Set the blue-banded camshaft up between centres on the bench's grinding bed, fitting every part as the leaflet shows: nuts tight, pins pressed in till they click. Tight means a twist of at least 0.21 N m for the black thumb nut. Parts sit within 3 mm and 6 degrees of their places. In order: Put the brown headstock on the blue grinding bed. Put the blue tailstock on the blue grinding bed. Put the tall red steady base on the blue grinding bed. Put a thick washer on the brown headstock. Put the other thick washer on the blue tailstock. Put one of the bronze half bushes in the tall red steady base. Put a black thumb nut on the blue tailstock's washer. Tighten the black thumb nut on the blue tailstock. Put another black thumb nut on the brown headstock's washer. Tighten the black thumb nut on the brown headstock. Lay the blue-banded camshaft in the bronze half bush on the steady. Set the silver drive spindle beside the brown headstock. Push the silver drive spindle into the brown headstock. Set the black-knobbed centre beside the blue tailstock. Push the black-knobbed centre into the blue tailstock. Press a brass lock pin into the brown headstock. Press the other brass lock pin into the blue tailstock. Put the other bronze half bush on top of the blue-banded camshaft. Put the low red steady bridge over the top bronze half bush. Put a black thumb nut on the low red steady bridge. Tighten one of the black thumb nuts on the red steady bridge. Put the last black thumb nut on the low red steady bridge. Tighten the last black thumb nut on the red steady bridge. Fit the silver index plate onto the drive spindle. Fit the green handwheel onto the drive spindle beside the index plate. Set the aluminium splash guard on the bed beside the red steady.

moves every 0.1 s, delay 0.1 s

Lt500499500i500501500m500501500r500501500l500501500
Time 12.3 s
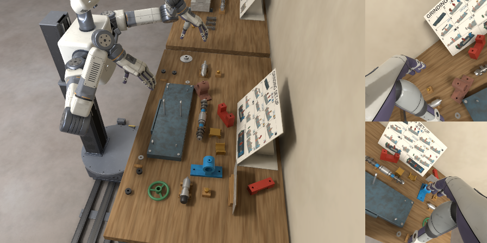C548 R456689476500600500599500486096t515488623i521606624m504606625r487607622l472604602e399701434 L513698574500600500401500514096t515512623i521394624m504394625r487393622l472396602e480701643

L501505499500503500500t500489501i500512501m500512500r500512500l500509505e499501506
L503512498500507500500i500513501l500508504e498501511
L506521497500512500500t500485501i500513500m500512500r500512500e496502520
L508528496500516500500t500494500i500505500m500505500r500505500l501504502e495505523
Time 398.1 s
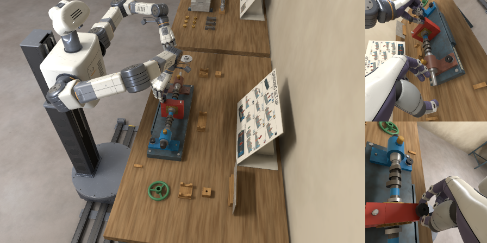C548 R475748516500600500439500421010t510529625i521563626m507544572r490541564l479540558e455678470 L480734597526597503490499600048t515485624i524422625m506422625r490459566l478461560e407706669

Rt509516495
Rt503499499i498502500
Rt501496499i499505500
Rt501495500i500506500
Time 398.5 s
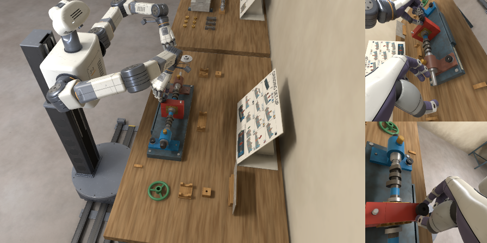C548 R475748517500600500439500421013t516526625i515565626m507544572r490541564l479540558e455678470 L480734597526597503490499600048t515485624i524422625m506422625r490459566l478461560e407706669

Rt496497500i503504500
Rt489500500i510500500
Rt484505500i515495500
Rt484508500i514492500
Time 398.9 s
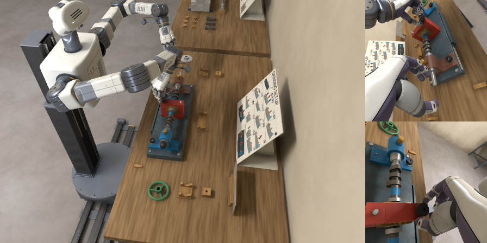C548 R475748517500600500439500421018t509523625i522569626m507544572r490541564l479540558e455678470 L480734597526597503490499600048t515485624i524422625m506422625r490459566l478461560e407706669

Rt493509500i507491499
Rt504512499i498488498
Rt511515498i492485496
Rt513510499i492488496
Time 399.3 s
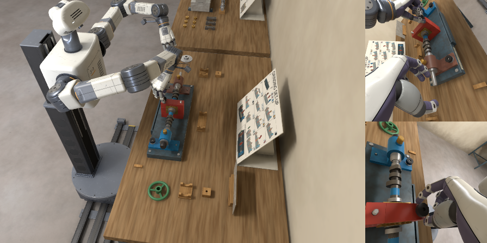C548 R475748517500600500439500421004t500533625i532559625m507544572r490541564l479540558e455678470 L480734597526597503490499600048t515485624i524422625m506422625r490459566l478461560e407706669

hold
Rt512508499i493489496
Rt513509498i493489495
Rt513510497i492489495
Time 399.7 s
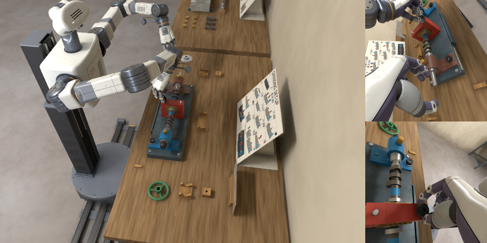C548 R475748516500600500439500421004t504533625i528560626m507544572r490541564l479540558e455678470 L480734597526597503490499600048t515485624i524422625m506422625r490459566l478461560e407706669

Rt514511496i493488495
Rt513513496i493487495
Rt512514495i495486495
Rt510515495
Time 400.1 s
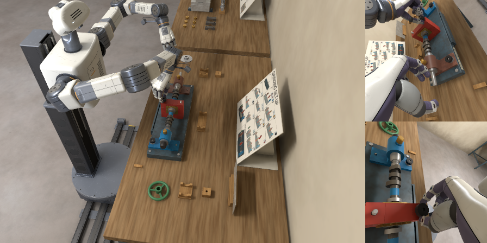C548 R475748517500600500439500421010t510529625i520563626m507544572r490541564l479540558e455678470 L480734597526597503490499600048t515485624i524422625m506422625r490459566l478461560e407706669

Rt504499500i497501500
Rt503497500i499504500
Rt502495500i499506500
Rt499496500i501504500
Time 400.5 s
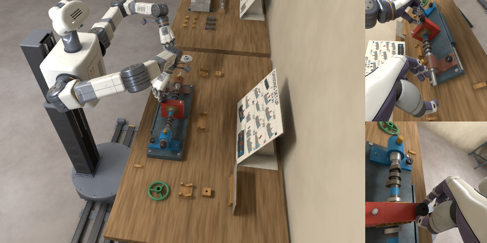C548 R475748517500600500439500421014t516526625i515566626m507544572r490541564l479540558e455678470 L480734597526597503490499600048t515485624i524422625m506422625r490459566l478461560e407706669

Rt492498500i507501500
Rt485503500i514497500
Rt483507500i515493500
Rt489509500i510492500
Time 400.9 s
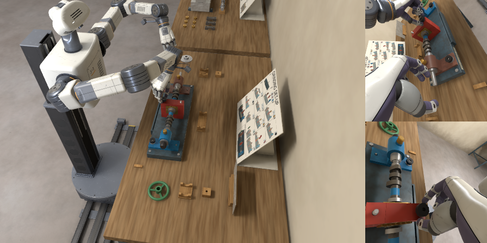C548 R475748517500600500439500421018t509523625i522568626m507544572r490541564l479540558e455678470 L480734597526597503490499600048t515485624i524422625m506422625r490459566l478461560e407706669

R500501500t499511499i501490498
Rt509514499i494486497
Rt512515498i491485495
Rt512508499i493488496
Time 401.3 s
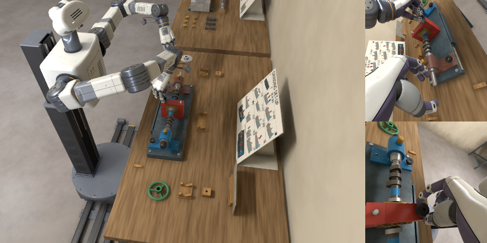C548 R475748516500600500439500421001t501535625i530559626m507544572r490541564l479540558e455678470 L480734597526597503490499600048t515485624i524422625m506422625r490459566l478461560e407706669

Rt513507499
Rt513508498i494488495
Rt513509497i493488495
Rt512511496i492488494
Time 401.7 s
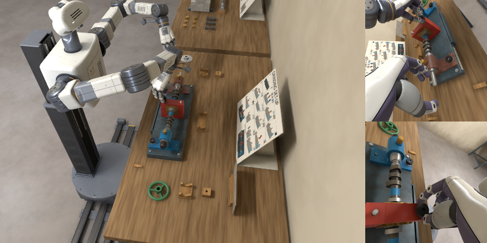C548 R475748516500600500439500421005t506532625i527561626m507544572r490541564l479540558e455678470 L480734597526597503490499600048t515485624i524422625m506422625r490459566l478461560e407706669

Rt512512496i493487495
Rt511514495i494486495
Rt510515495i496485495
Rt509515495
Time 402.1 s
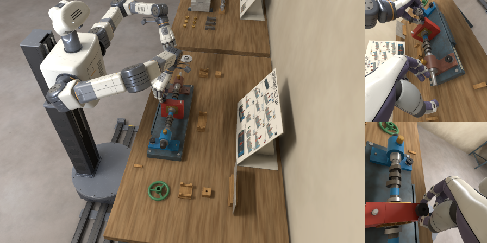C548 R475748517500600500439500421010t513529625i518564626m507544572r490541564l479540558e455678470 L480734597526597503490499600048t515485624i524422625m506422625r490459566l478461560e407706669

Rt503498500i498502500
Rt502495500i499505500
Rt500495500i499506500
Rt494497500i504503500
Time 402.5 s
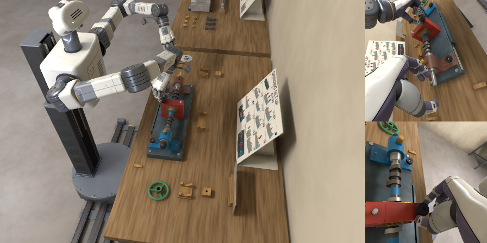C548 R475748517500600500439500421015t517525625i515567626m507544572r490541564l479540558e455678470 L480734597526597503490499600048t515485624i524422625m506422625r490459566l478461560e407706669

Rt487501500i511499500
Rt483506500i516494500
Rt486508500i514493500
Rt495510499i505491499
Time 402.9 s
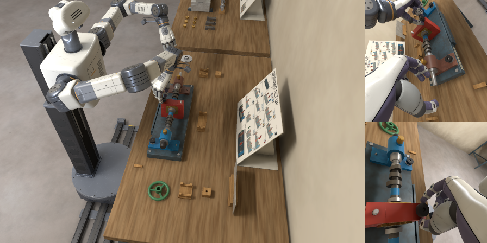C548 R475748517500600500439500421014t502526625i529565626m507544572r490541564l479540558e455678470 L480734597526597503490499600048t515485624i524422625m506422625r490459566l478461560e407706669

Rt506513499i496488498
Rt512515498i492485496
Rt513508499i493488496
Ri493489496
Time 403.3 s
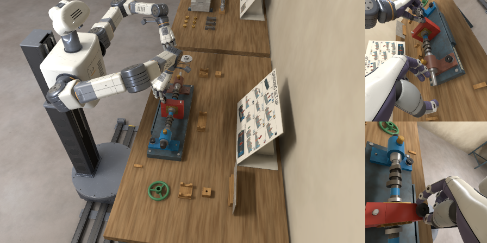C548 R475748516500600500439500421001t502536624i530558626m507544572r490541564l479540558e455678470 L480734597526597503490499600048t515485624i524422625m506422625r490459566l478461560e407706669

Rt512507499
Rt512508498i492489495
Rt513510497
Rt514511496i493488495
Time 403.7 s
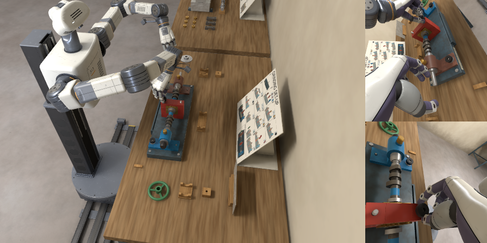C548 R475748516500600500439500421006t505532625i526561626m507544572r490541564l479540558e455678470 L480734597526597503490499600048t515485624i524422625m506422625r490459566l478461560e407706669

Ri494487495
Rt512514495i494486495
Rt510516495
Rt504499500i497502500
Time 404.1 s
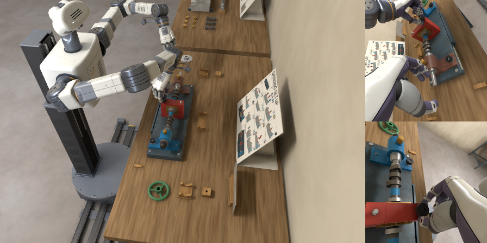C548 R475748517500600500439500421011t514527625i516563626m507544572r490541564l479540558e455678470 L480734597526597503490499600048t515485624i524422625m506422625r490459566l478461560e407706669

Rt502497500i499505500
Rt501495500i499506500
Rt498496500i502504500
Rt491499500i509501500
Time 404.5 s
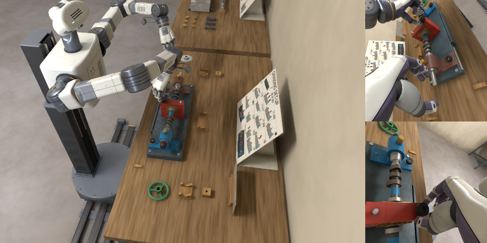C548 R475748517500600500439500421016t516525625i515567626m507544572r490541564l479540558e455678470 L480734597526597503490499600048t515485624i524422625m506422625r490459566l478461560e407706669

Rt485504500i515496500
Rt484508500i515492500
Rt491509499i508491499
Rt501512499i499489498
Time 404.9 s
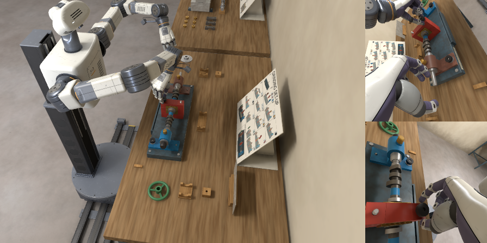C548 R475748517500600500439500421012t500527625i531564626m507544572r490541564l479540558e455678470 L480734597526597503490499600048t515485624i524422625m506422625r490459566l478461560e407706669

Rt510515498i493486496
Rt512514498i492485495
Rt512508499i493488496
Rt513507499i493489496
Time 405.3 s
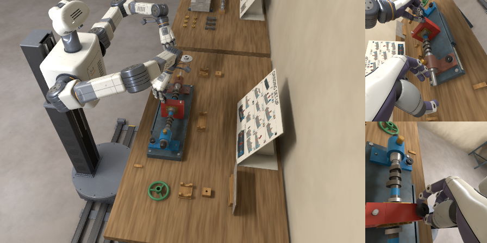C548 R475748516500600500439500421001t502535624i530559625m507544572r490541564l479540558e455678470 L480734597526597503490499600048t515485624i524422625m506422625r490459566l478461560e407706669

Rt513508498i492488495
Rt513509497i492488495
Rt513511497i492488495
Rt513512496i493487495
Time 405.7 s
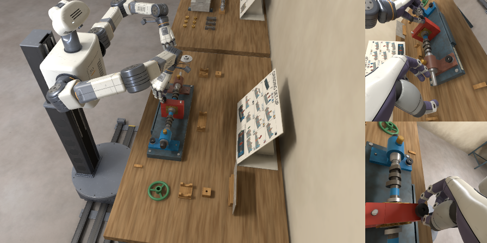C548 R475748516500600500439500421007t506531624i524562626m507544572r490541564l479540558e455678470 L480734597526597503490499600048t515485624i524422625m506422625r490459566l478461560e407706669

Rt512514496i495486495
Rt511515495
hold
Rt504497500i498503500
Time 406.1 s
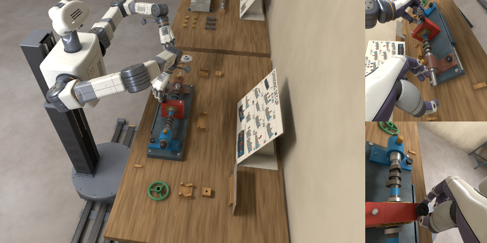C548 R475748517499600500439500421011t514528625i516564626m507544572r490541564l479540558e455678470 L480734597526597503490499600048t515485624i524422625m506422625r490459566l478461560e407706669

Rt503494500i499505500
Rt500495500i499505500
Rt494497500i506502500
Rt486502500i512498500
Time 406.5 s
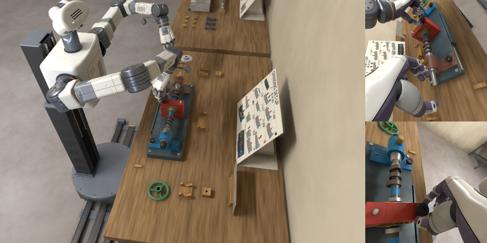C548 R475748517500600500439500421018t516523625i515569626m507544572r490541564l479540558e455678470 L480734597526597503490499600048t515485624i524422625m506422625r490459566l478461560e407706669

Rt483506500i516494500
Rt487509500i511492500
Rt497510500i503491499
Rt507514499i495487497
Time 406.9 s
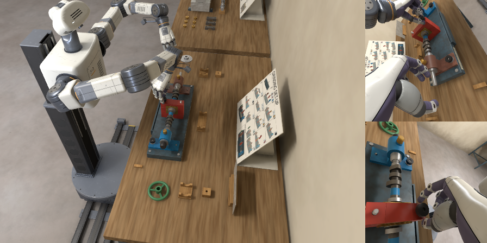C548 R475748517500600500439500421009t498529625i532562626m507544572r490541564l479540558e455678470 L480734597526597503490499600048t515485624i524422625m506422625r490459566l478461560e407706669

Rt512515498i492485495
Rt513508499i493488496
Rt512507499i493489496
Rt513507498
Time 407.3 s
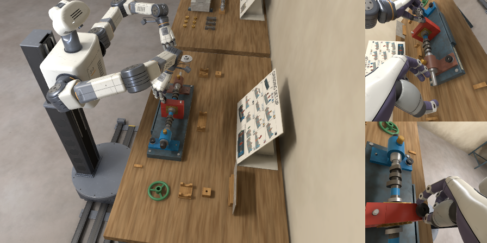C548 R475748516500600500439500421001t502535625i530559626m507544572r490541564l479540558e455678470 L480734597526597503490499600048t515485624i524422625m506422625r490459566l478461560e407706669

Rt512509497i493489495
Rt512510496i492488494
Rt512512496
Rt512513495i494487495
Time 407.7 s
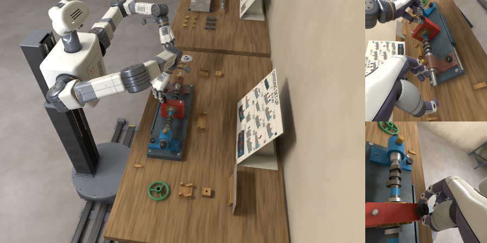C548 R475748516500600500439500421007t507531625i524562626m507544572r490541564l479540558e455678470 L480734597526597503490499600048t515485624i524422625m506422625r490459566l478461560e407706669

Rt511515495i496486495
hold
Rt503499500i497502500
Rt502496500i499505501
